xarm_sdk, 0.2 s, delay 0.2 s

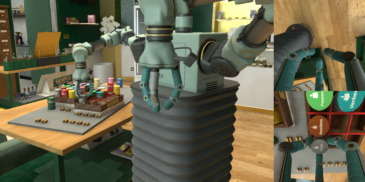R 161 -596 109, 0 0 -100, 5 100 0, 43, tips 0 -29 146, 26 15 147, -26 15 146. L 398 253 291, 0 0 -100, 85 53 0, 26, tips 0 21 147, 18 -10 147, -18 -11 147. Base. Camera 825 693 470, -62 -75 -23, -77 63 0
right.set_servo_cartesian([160.9, -595.7, 109.0, -180.0, -0.2, 177.4])
right.set_gripper_position(255)
right.move_thumb(0.0, -28.7, 146.4)
right.move_index(25.9, 15.0, 146.5)
right.move_middle(-25.6, 14.6, 146.2)
left.set_servo_cartesian([398.3, 253.3, 291.0, -179.8, -0.1, 122.2])
left.set_gripper_position(154)
left.move_thumb(0.0, 21.1, 146.6)
left.move_index(18.1, -10.1, 147.0)
left.move_middle(-18.0, -10.5, 146.5)
base.move(0.0, 0.0, 0.0)

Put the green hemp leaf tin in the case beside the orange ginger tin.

right.set_servo_cartesian([178.7, -621.0, 136.8, -179.9, -0.3, 175.3])
right.set_gripper_position(310)
right.move_thumb(0.0, -33.7, 146.4)
right.move_index(29.9, 17.0, 146.5)
right.move_middle(-29.6, 16.6, 146.2)
left.set_servo_cartesian([398.1, 253.7, 291.0, -179.7, -0.1, 122.2])
left.set_gripper_position(153)
left.move_thumb(0.0, 20.8, 147.3)
left.move_middle(-18.1, -10.6, 146.5)
